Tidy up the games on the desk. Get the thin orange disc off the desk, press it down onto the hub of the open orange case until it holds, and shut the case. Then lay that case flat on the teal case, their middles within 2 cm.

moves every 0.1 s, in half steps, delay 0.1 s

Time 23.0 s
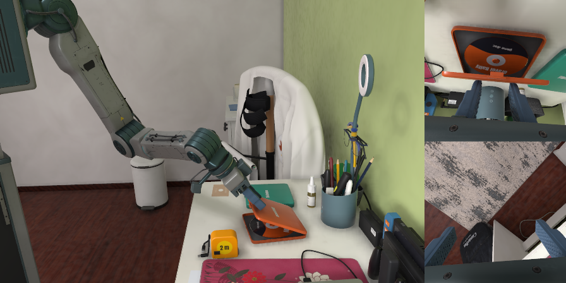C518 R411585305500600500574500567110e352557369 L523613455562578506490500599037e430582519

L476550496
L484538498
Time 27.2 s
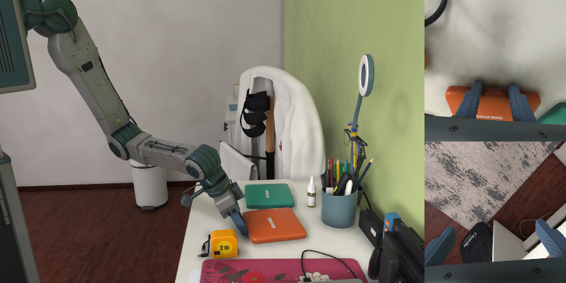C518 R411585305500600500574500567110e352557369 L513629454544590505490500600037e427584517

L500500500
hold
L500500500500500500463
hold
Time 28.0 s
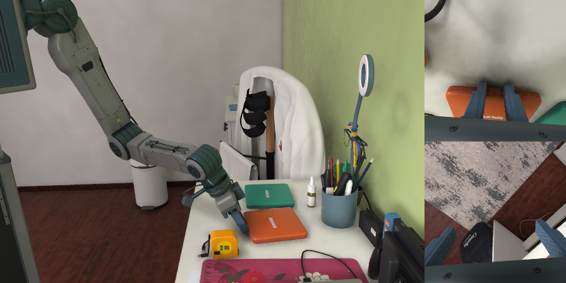C518 R411585305500600500574500567110e352557369 L514629454544590505490500600023e427584517

L498498500
L498480502
L499460508
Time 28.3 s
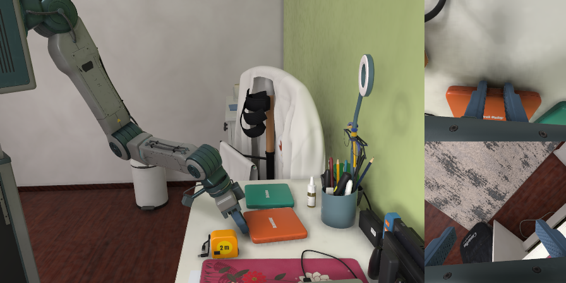C518 R411585305500600500574500567110e352557369 L514629454543590505490500600023e427584517

L501448534500502500500
L502452562500506500500
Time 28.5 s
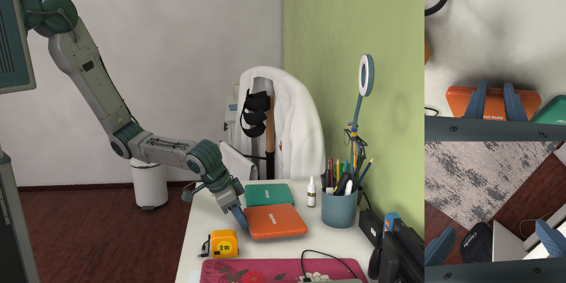C518 R411585305500600500574500567110e352557369 L514625454543590504490500600023e428583518

L505468592500510500500
L505484610498512500500
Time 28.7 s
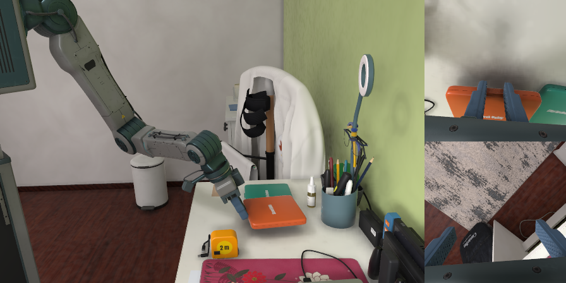C518 R411585305500600500574500567110e352557369 L514620460543590504492500600023e430581524

L506494618500512500500
L506498620500512500500
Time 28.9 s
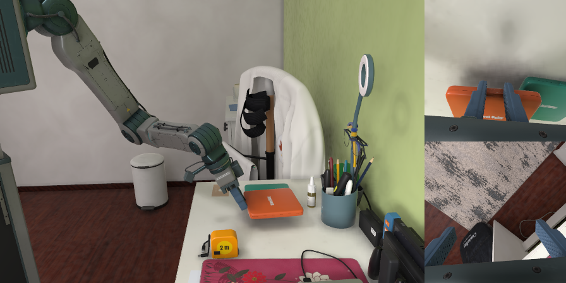C518 R411585305500600500574500567110e352557369 L515619470543590502496500600023e432577536

L506500620500512500500
L505502616500512500500
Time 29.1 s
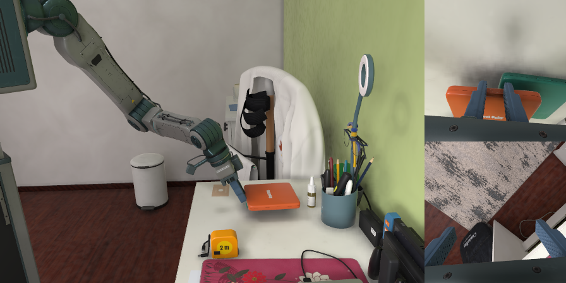C518 R411585305500600500574500567110e352557369 L515619481543590500500500600023e435571549

L504512598500510500500
L503524574
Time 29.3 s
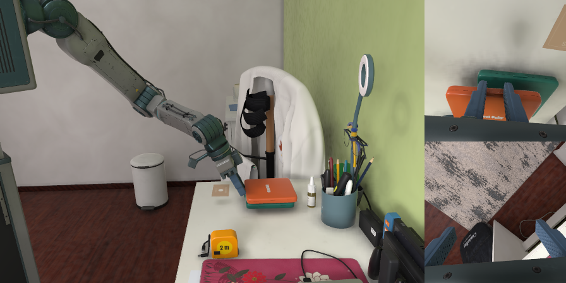C518 R411585305500600500574500567110e352557369 L516619491543590498504500600023e438561561

L501530546
L500528524
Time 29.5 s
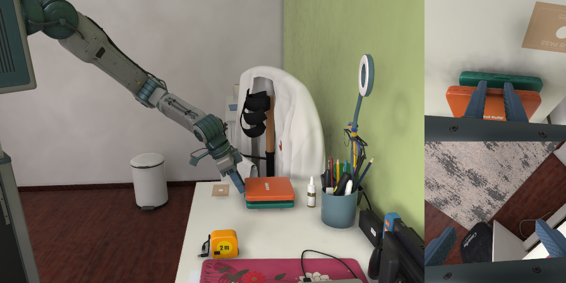C518 R411585305500600500574500567110e352556369 L516622497543590497505500600023e439554568

L499516508
hold
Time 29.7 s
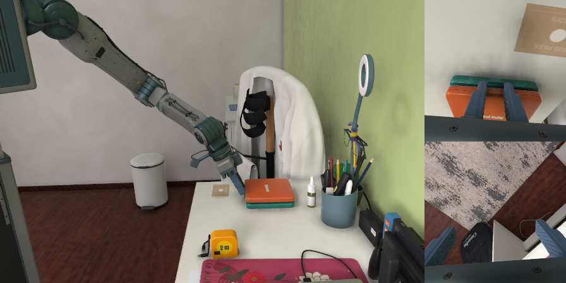C518 R411585305500600500574500567110e352556369 L517624499543590498505500600023e439554570

hold
hold
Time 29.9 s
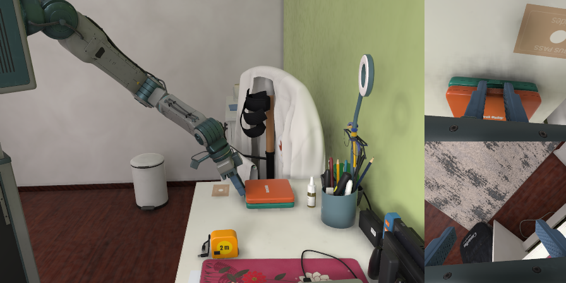C518 R411585305500600500574500567110e352556369 L517624499543590498505500600023e438554569

L498502500500500500514
hold
hold
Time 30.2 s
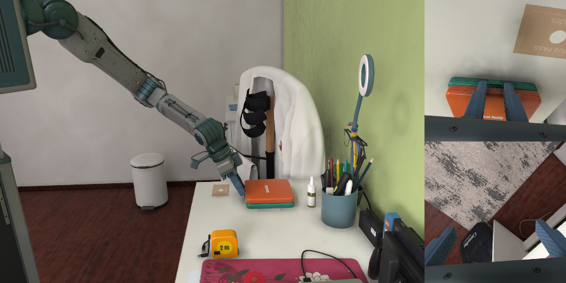C518 R411585305500600500574500567110e352556369 L517625499543590498505500600023e438554569

hold
hold
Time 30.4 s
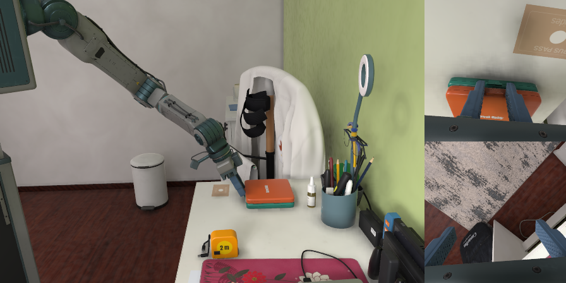C518 R411585305500600500574500567110e352556369 L517625499543590498505500600037e438554569

hold
L488492501
L472480503500500496500
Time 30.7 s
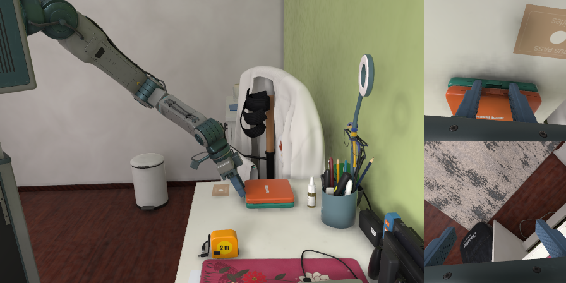C518 R411585305500600500574500567110e352557369 L517625499543590498505500600037e438554569

L456456504499500492500
L448428505498500482500
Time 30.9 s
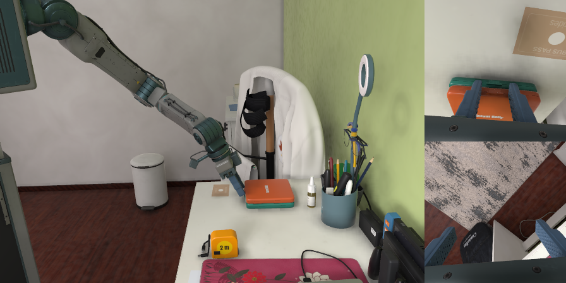C518 R411585305500600500574500567110e352557369 L515624499544590498505500600037e438553571

L448414503498500480500
L456420502498502480500
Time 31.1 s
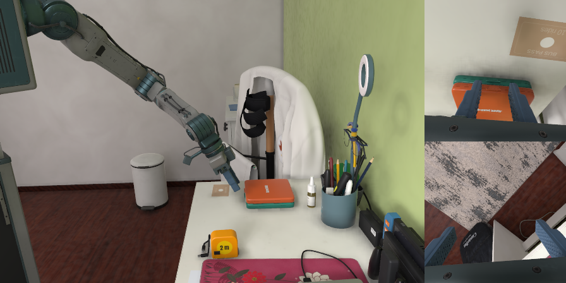C518 R411585305500600500574500567110e352557369 L511618500547588498505500600037e439547576

L470444501499502486500
L484470500
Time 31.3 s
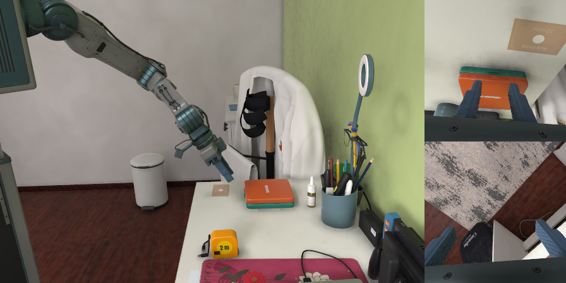C518 R410585305500600500574500567110e352556369 L507610500553585497505500600037e441539580

hold
hold
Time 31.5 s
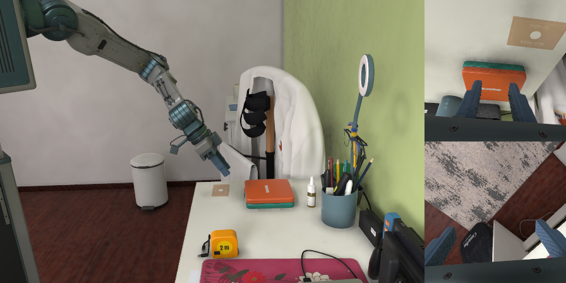C518 R410585305500600500574500567110e352556369 L505607500556583496506500600037e443534582

hold
hold
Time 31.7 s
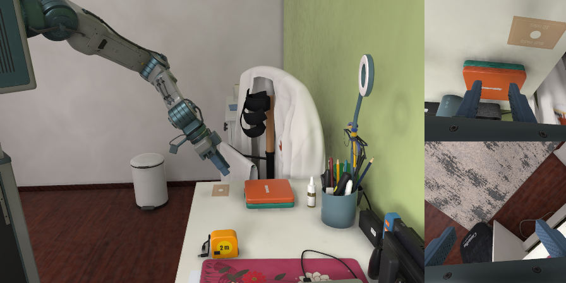C518 R411585305500600500574500567110e352556369 L505607500556583496506500600037e443534582

hold
hold
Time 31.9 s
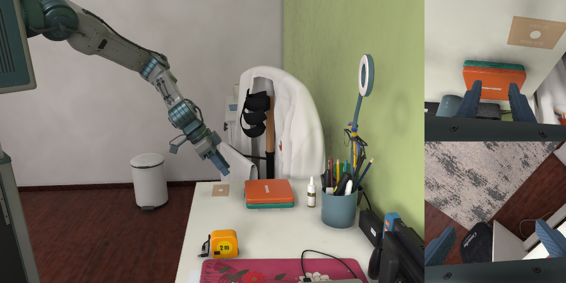C518 R411585305500600500574500567110e352556369 L505607500556583496506500600037e443534582

hold
hold
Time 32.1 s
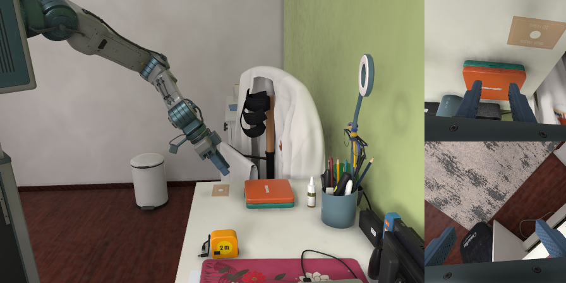C518 R411585305500600500574500567110e352556369 L505607500556583496506500600037e443534582

hold
hold
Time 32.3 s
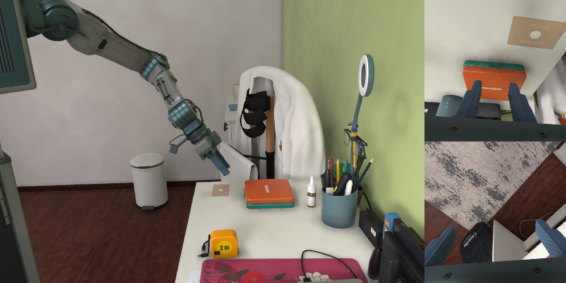C518 R411585305500600500574500567110e352556369 L505607500556583496506500600037e443534582

done
